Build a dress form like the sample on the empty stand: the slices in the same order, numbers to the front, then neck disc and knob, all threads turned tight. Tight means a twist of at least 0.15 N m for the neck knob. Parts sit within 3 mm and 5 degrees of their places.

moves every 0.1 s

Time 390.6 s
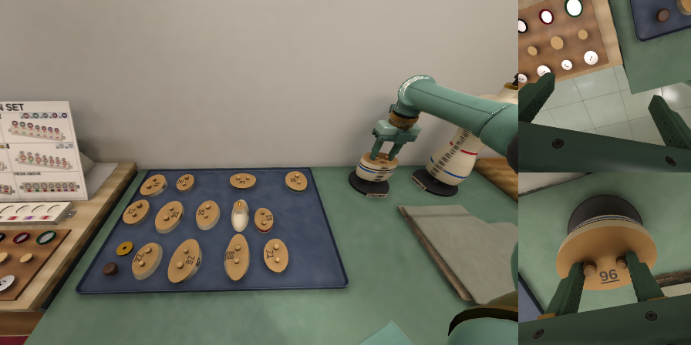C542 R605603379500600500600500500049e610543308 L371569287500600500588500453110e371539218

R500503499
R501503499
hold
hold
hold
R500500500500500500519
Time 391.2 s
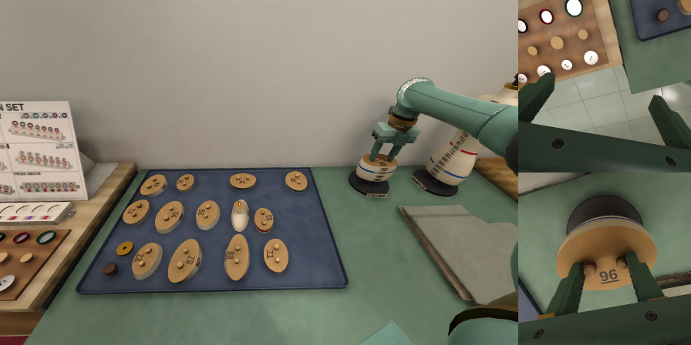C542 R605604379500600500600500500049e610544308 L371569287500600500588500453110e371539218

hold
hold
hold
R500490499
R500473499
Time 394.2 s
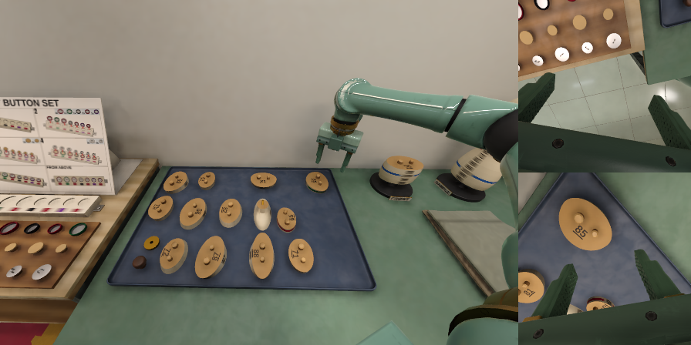C542 R558601368500600500585500447068e604540313 L371569287500600500588500453110e371539218

hold
hold
hold
hold
hold
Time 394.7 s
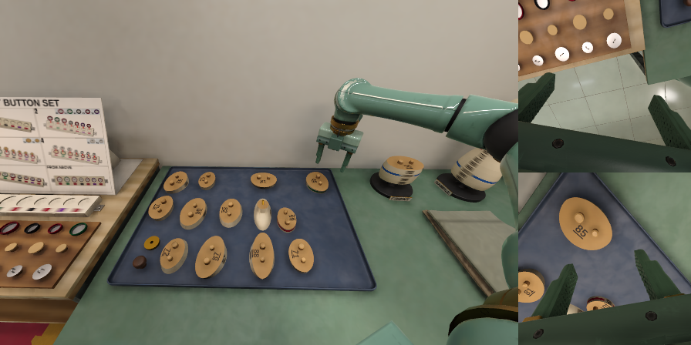C542 R558601368500600500585500447068e604540313 L371569287500600500588500453110e371539218

R482501495500505500500
R461503490500511500500
R446504487500515500500
R440505485500517500500
R438505484499518500500
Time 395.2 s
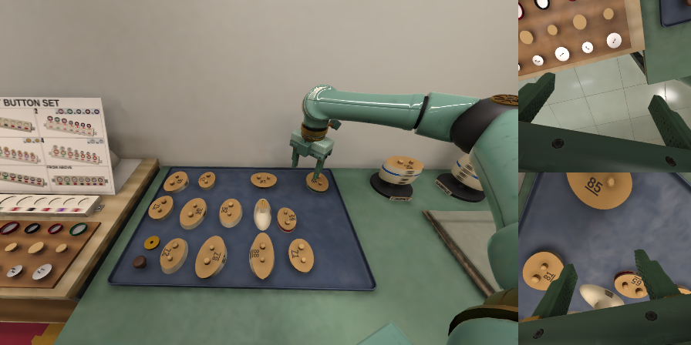C542 R538603363500600500572500431068e594539319 L371569287500600500588500453110e371539218

R437505485499518500500e457493518
R437504485500518500500
R436504484500517501500
R437505484500517501500
R437506485500518500500
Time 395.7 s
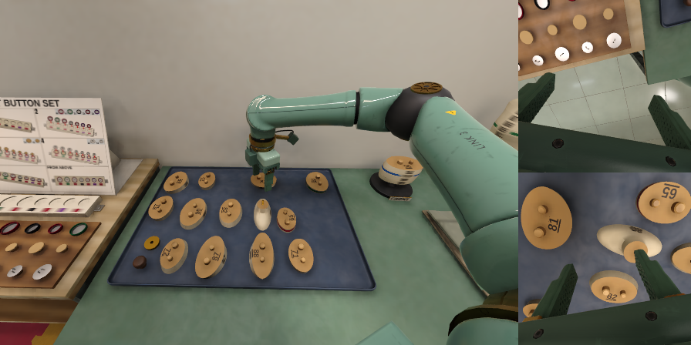C542 R500607355500600500543500410068e568537327 L370569287500600500588500453110e371539218

R437506485500518500500
R438508484500518501500e441500499
R439512485500518501500
R439514486501518501500
R439516486501518501500
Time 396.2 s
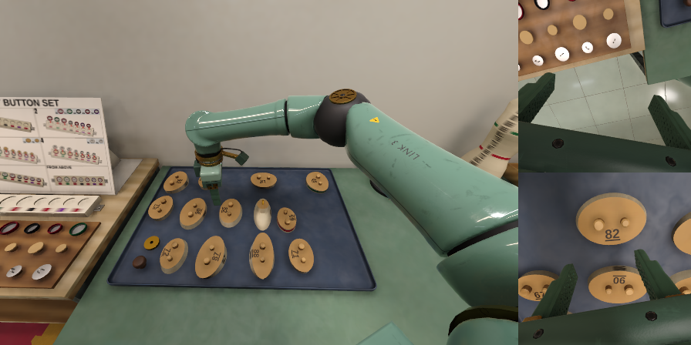C542 R467613347501600500510500401068e536539325 L371569287500600500588500453110e371539218

R441518486500517501500
R455520489500516501500
R471520493501514500500
R487513497501508501500
hold
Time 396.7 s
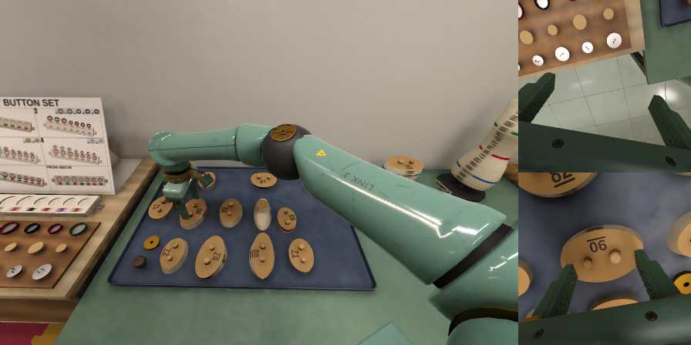C542 R449621342500600500488500401068e513549314 L371569287500600500588500453110e371539218

R501500502
hold
R500500500
hold
hold
R500506501
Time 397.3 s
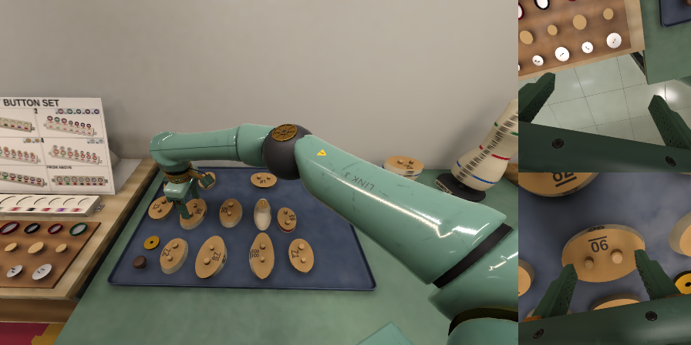C542 R449621343500600500488500401068e514549314 L371569287500600500588500453110e371539218

R499511502500500499500
R499512501
R500508500
R501504500
R501501500
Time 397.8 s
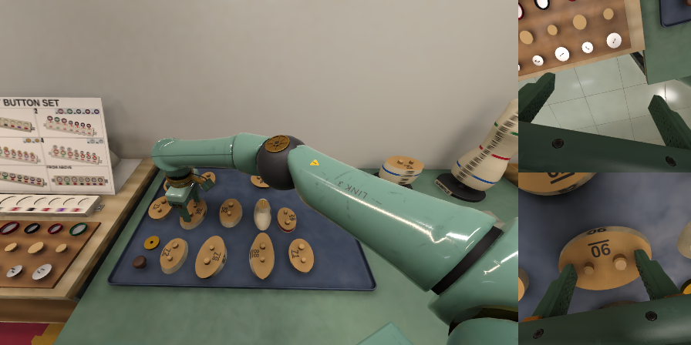C542 R449626343501600500488500401068e511553312 L371569287500600500588500453110e371539218

hold
hold
R500499500500500500460
R500499499500500500460
R500500499500500500460
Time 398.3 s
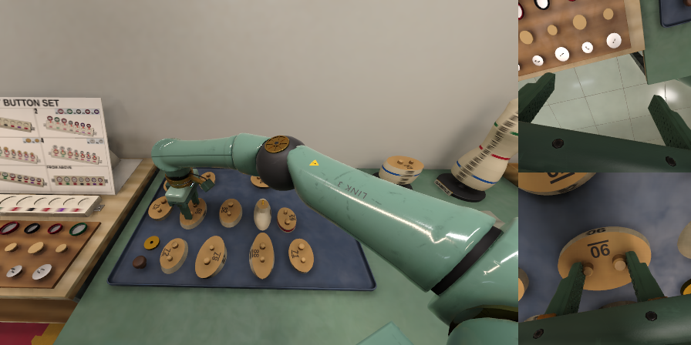C542 R449626343501600500488500401049e511553312 L371569287500600500588500453110e371539218

R501500500500500500490
R501494500500500500490
R501482499500500500490
R505471500e511477510
R513465502e520472514
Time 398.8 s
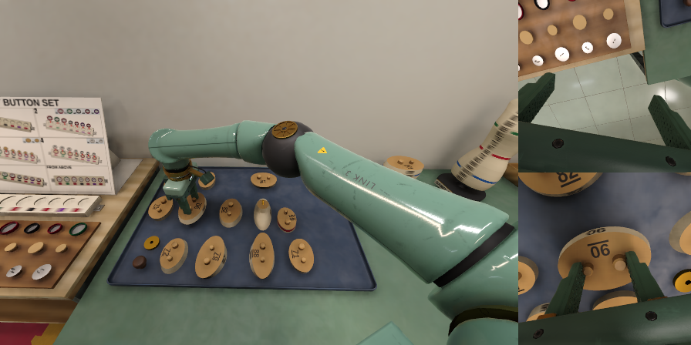C542 R450618343500600501488501401049e514548314 L371569287500600500588500453110e371539218

R529466505500503500500e535470521
R547472508499509500500e551469524
R559477511499514500500
R563478511499516500500
R563481511499516499500
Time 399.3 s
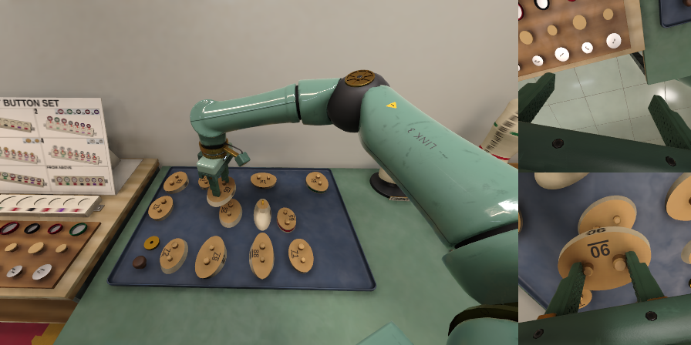C542 R477604348499600501468501405049e540532325 L370569287500600500588500453110e371539218

R564487511499516499500
R565491512499516499500
R566493512499516499500e555489496
R566494512499516499500e554492492
R565494511499516499500e551494489
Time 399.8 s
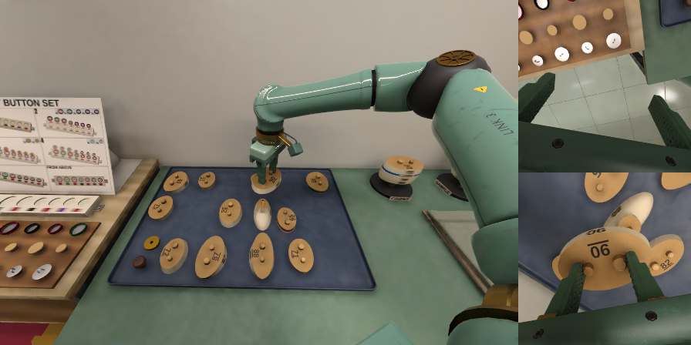C542 R511600355500600501442500418049e571526325 L371569287500600500588500453110e371539218

R565494512499516499500
R565494512500516500500
R566494512500516500500
R567494512500516499500
R565494512500516499500
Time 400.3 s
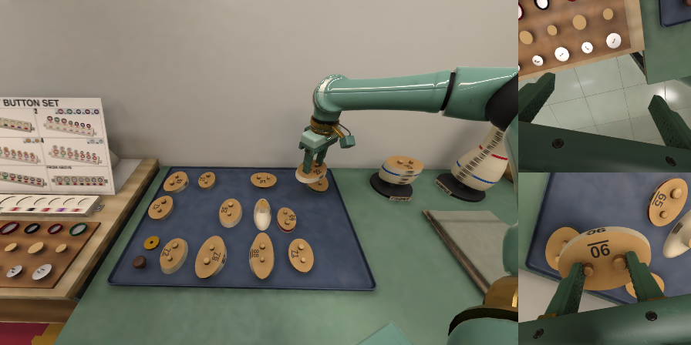C542 R545597361499600500421500439049e597527316 L371569287500600500588500453110e371539218

R565495512500516499500
R566494512500516499500
R566494512500516500500
R566494512500516500500
R566494512500516499500
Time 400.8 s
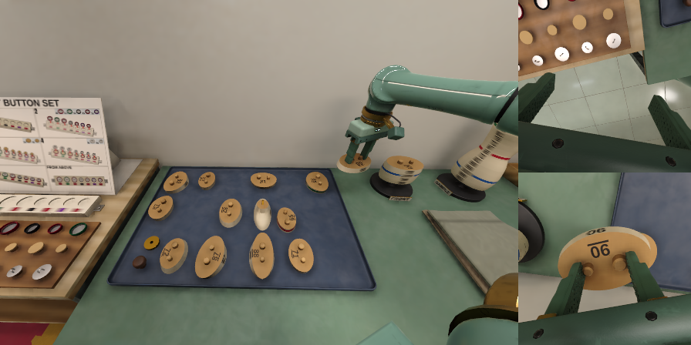C542 R576595367499600500408499461049e612532305 L371569287500600500588500453110e371539218

R566495512500516499500
R566496512500516499500
R566497512500516499500
R566498512500516499500
R559499511500515499500
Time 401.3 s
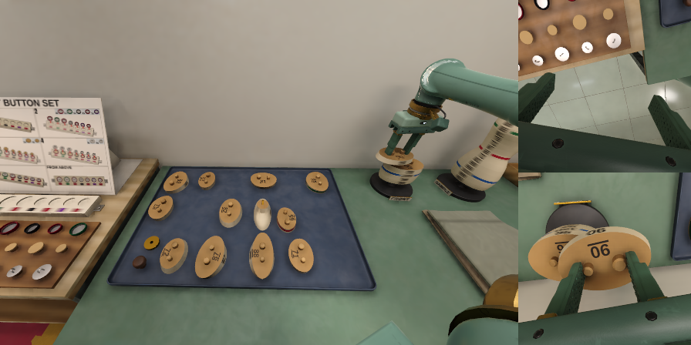C542 R610593374499600500401499489049e615535302 L371569287500600500588500453110e371539218

R548499509501513499500
R532499505501510499500
R515499502
hold
hold
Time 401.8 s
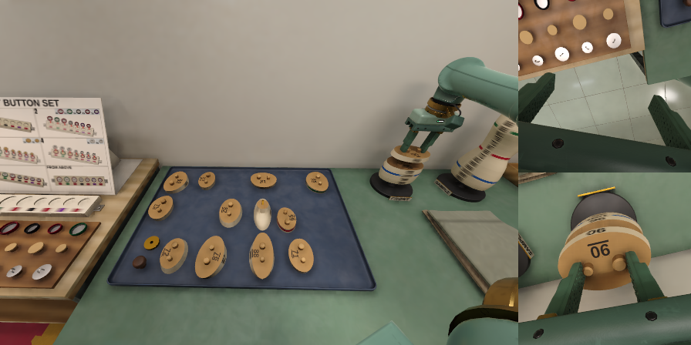C542 R624593376500600500400500503049e613535305 L371569287500600500588500453110e371539218

hold
R500507498500501500504
R500513497
R500514498500501500500
R499512499
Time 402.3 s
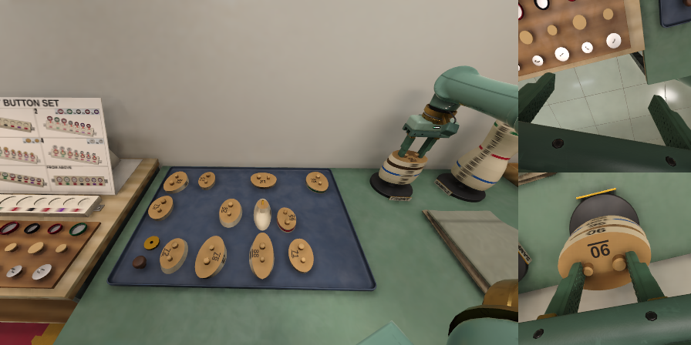C542 R624597376500600500400500505049e613537305 L371569287500600500588500453110e371539218

R499509499
R500506499
R500503500
R500501500
hold
hold
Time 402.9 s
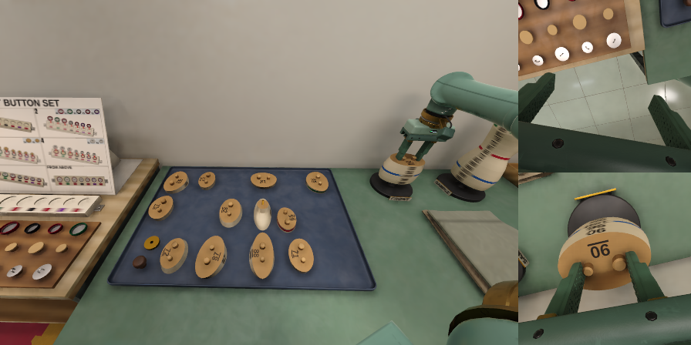C542 R624600376500600500400500505049e613538305 L371569287500600500588500453110e371539218

R500500500500500500519
hold
hold
hold
R500490499
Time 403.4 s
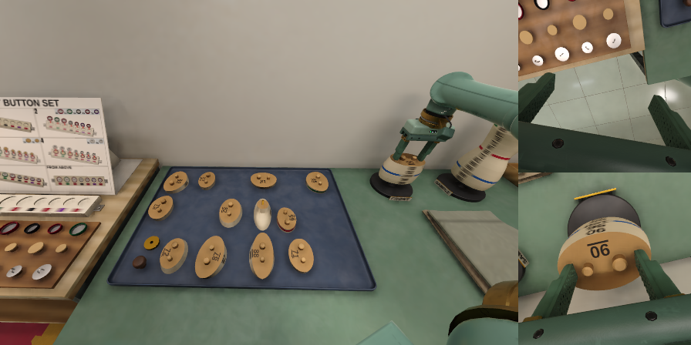C542 R624600376500600500400500505068e613538305 L371569287500600500588500453110e371539218

R500473499
R490470500500497500500
R472482503500492500500
R454495505500487500500
R441503504500483500500e495493506
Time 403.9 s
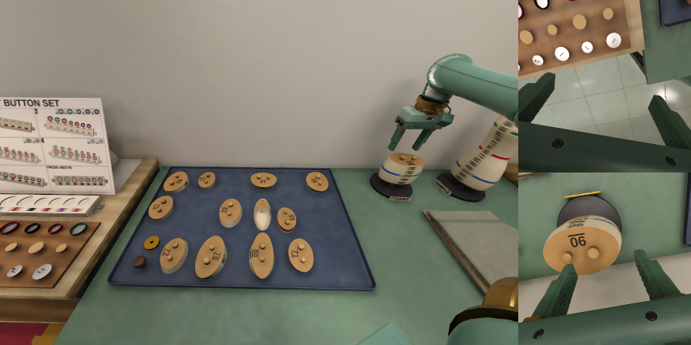C542 R613591377500600500400500494068e613535305 L370569287500600500588500453110e371539218

R435507501500482500500
R433508498500481500500
R433508497499481501500
R433508495499481501500
R433508493500482501500
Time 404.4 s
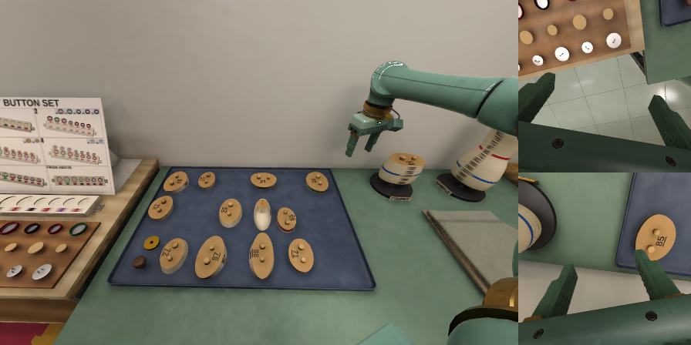C542 R578595376500600500408500460068e606533311 L371569287500600500588500453110e371539218

R433508491500482501500
R433508489500481501500e473495518
R434508488500481501500e471495517
R435508486500481500500e468497517
R435508483500481500500e466499516
